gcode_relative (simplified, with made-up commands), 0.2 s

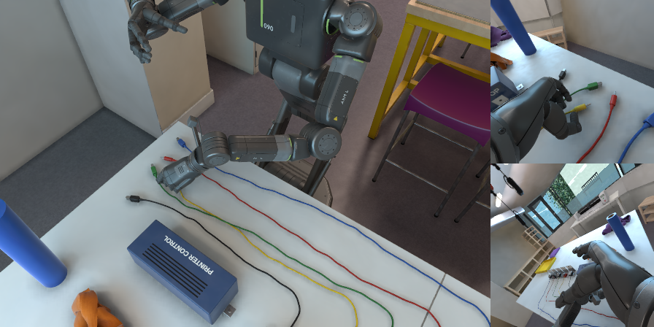R 440 -66 426, -4 98 -18, 99 6 9, 96, tips 15 -12 123, 21 106 124, 4 106 125, -13 107 122, -28 104 102. L 542 -20 26, -16 -39 -91, -93 38 1, 13, tips 17 -27 106, 17 -67 108, 6 -43 75, -10 -40 66, -22 -39 60. Base. Camera 914 599 953, -46 -42 -78, -64 76 -3

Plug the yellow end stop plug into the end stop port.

T2 G91 G1 X1.5 Y-0.8 Z-2.6 A0.0 B0.0 C0.0 S12.8
